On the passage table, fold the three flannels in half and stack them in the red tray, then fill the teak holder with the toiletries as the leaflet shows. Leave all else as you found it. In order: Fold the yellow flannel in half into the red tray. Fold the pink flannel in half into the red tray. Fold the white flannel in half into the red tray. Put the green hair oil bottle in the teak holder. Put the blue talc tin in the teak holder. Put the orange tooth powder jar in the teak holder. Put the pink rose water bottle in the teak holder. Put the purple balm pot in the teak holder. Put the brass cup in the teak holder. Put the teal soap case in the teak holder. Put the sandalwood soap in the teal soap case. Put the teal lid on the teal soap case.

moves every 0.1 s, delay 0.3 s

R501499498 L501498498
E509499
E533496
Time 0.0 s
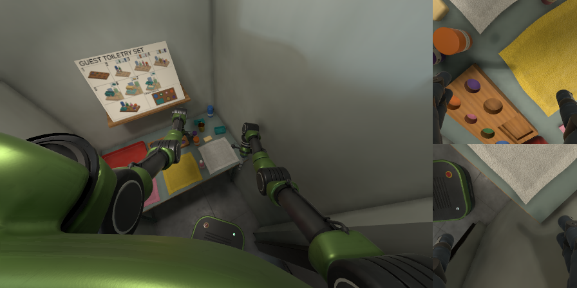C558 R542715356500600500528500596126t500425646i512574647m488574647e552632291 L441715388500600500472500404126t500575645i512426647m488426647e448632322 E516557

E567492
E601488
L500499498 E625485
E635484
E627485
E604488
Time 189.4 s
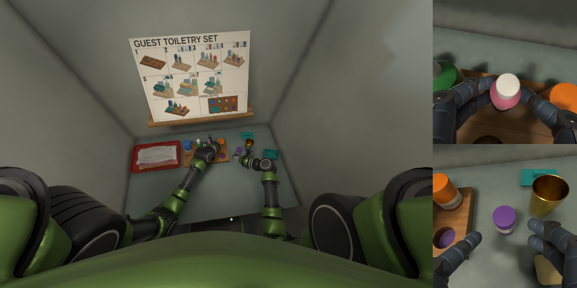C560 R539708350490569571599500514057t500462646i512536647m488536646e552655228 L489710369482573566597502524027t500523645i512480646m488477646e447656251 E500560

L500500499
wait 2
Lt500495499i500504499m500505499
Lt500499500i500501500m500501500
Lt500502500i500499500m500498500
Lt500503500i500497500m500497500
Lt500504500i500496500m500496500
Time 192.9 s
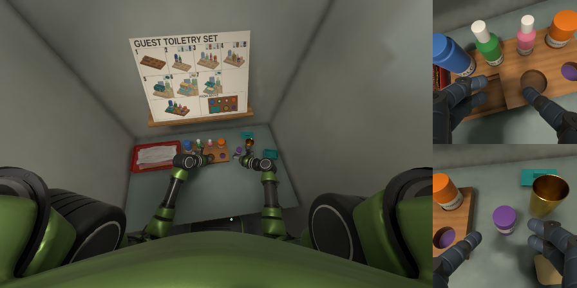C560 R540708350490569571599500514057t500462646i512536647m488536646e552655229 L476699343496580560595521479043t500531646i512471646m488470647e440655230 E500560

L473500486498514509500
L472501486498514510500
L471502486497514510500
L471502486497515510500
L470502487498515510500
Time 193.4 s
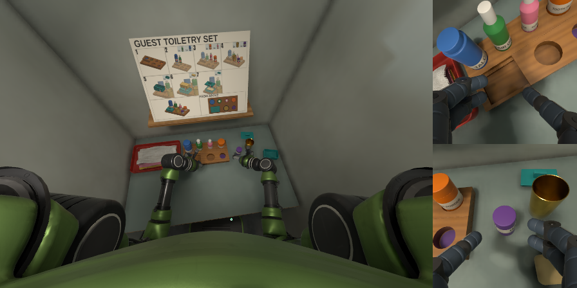C560 R540708350490569571599500514057t500462646i512536647m488536646e552655229 L465699336500582558584531456043t500531646i512471646m488470647e442654226 E500560

L469502487498515511500
L469502488498514511500
L469502488498514511500
L469502489498514510500
L468503489498514510500
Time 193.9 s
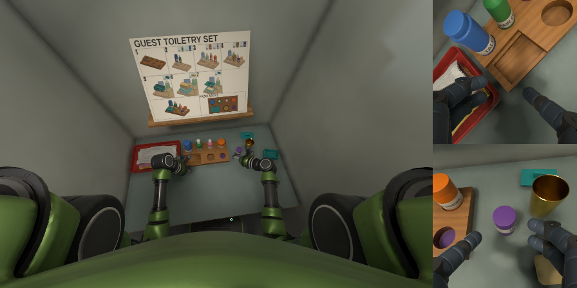C560 R540708350490569571599500514057t500462646i512536647m488536646e552655229 L452700330500583555566541438043t500531646i512471646m488470647e445654225 E500560

L468503489498514510500
L468503489498514509500
L468502490498514508500
L468502490498514508500
L467502490499515507500
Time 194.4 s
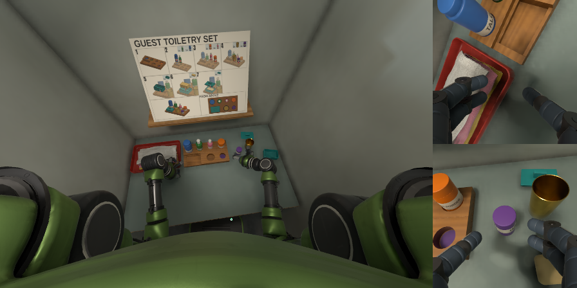C560 R540708350490569571599500514057t500462646i512536647m488536646e552655229 L438701326499585553545548424043t500531646i512471646m488470647e448654225 E500560

L465502490499516507500
L462502490500517507500
L460502490500518507500
L458503489501519506500
L458503489501519506500
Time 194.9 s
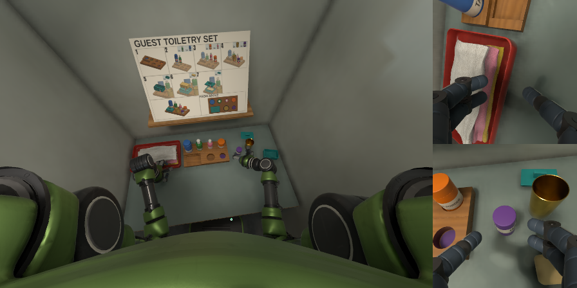C560 R540708350490569571599500514057t500462646i512536647m488536646e552655229 L424702322503586551521550416043t500531646i512471646m488470647e451654228 E500560

L460502490502518505500
L462502491502517505500
L467502492502515505500
L472502493501513504500
L479501495501509503500
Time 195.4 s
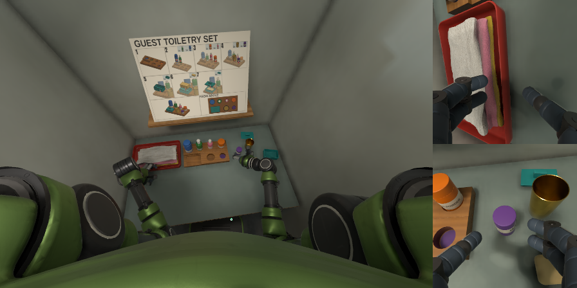C560 R540708350490569571599500514057t500462646i512536647m488536646e553655229 L407704318509585551496552415043t500531646i512471646m488470647e452655234 E500560

L486500496501506502500
L492500498
L497500498500502501500
hold
L501499499
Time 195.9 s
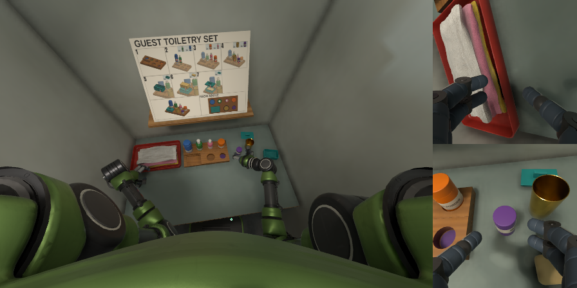C560 R540708350490569571599500514057t500462646i512536647m488536646e553655228 L396705315515585551478553418043t500531646i512471646m488470647e450656238 E500560

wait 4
L501499500
hold
hold
hold
R500501501
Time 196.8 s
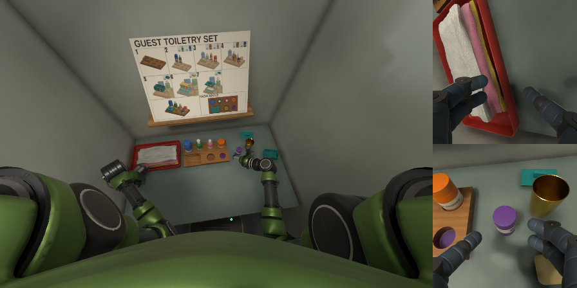C560 R540708350490569571599500514057t500462646i512536647m488536646e553655228 L395705315515585551476553418043t500531646i512471646m488470647e450656239 E500560

R500503502t500501500
R499505505
R499507507
R499509510
R499511511i500499500m500499500
R499511512
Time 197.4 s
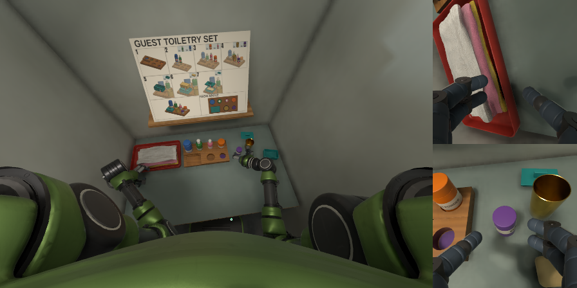C560 R540709351490569571599500514057t500462646i512536647m488536646e553655230 L395704316515585551476553419043t500531646i512471646m488470647e450656239 E500560

R498511512
R498511510
R498509509
R499507507
R500505505
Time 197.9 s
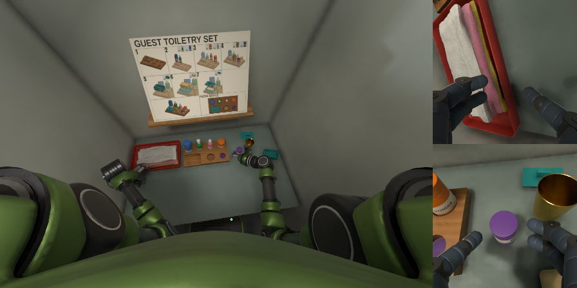C560 R539713356490569572599500514056t500463646i512536647m488536647e554656235 L395704316515585551476553418043t500531646i512471646m488470647e450656239 E500560

hold
hold
hold
hold
Rt500505500i500495500m500495500
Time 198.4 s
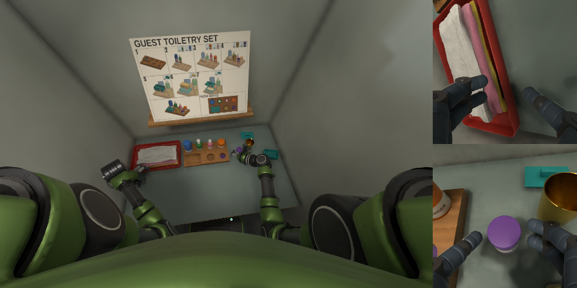C560 R538717360490569572599500514056t500463646i512536647m488536647e554656239 L395704315515585551476553418043t500531646i512471646m488470647e450656239 E500560

hold
Rt500505500i500495500m500495500
Rt500505500i500495500m500495500
Rt500506500i500495500m500495500
Rt500506500i500495500m500495500
Rt500506500i500495500m500495500
Rt500506500i500495500m500495500
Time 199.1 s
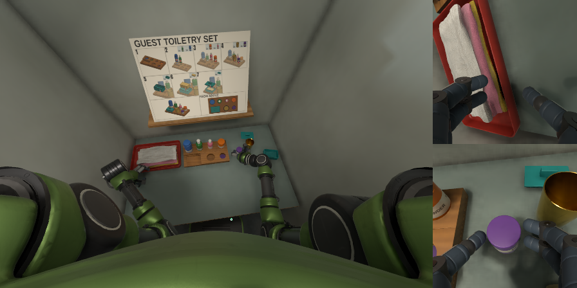C560 R538717360490569571599500514045t500468646i512530647m488530647e554656239 L395704316515585551476553418043t500531646i512471646m488470647e450656239 E500560

Rt500501500i500499500m500495500
Rt500504498i500497499m500498499
Rt500508497i500494498m500495498
Rt500513496i500491498m500493498
Ri500491498m500492498
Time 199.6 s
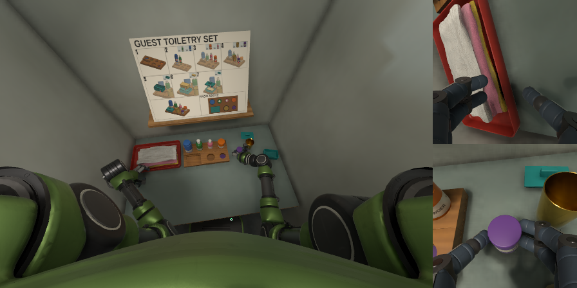C560 R538717360490569571599500514034t500474646i512526647m488525647e554656239 L395704316515585551476553418043t500531646i512471646m488470647e450656239 E500560

Rt500511497
Ri500490497
hold
hold
R500498499
R500497499
